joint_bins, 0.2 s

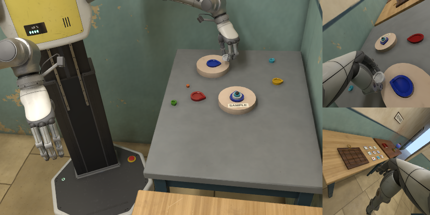R joints 74 43 -60 114 -129 94 -100, 560 -45 316, 0 0 -100, 100 0 0, 104, tips 9 -10 133, 25 112 135, 7 113 135, -11 113 131. L joints -55 30 45 108 79 -53 -38, 63 698 74, -1 2 -100, -98 -20 0, 32, tips 14 -25 134, 26 -74 136, 7 -72 135, -11 -46 60. Torso joints 863. Base. Camera 1315 80 984, -74 17 -65, 30 95 -9

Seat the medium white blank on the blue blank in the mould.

128 128 128 128 128 128 128 255 128 128 128 128 128 128 128 128 128 128 128 128 129 122 136 126 150 100 76 42 127 129 128 128 128 128 128 128 128 128 128 128 128 128 128 128
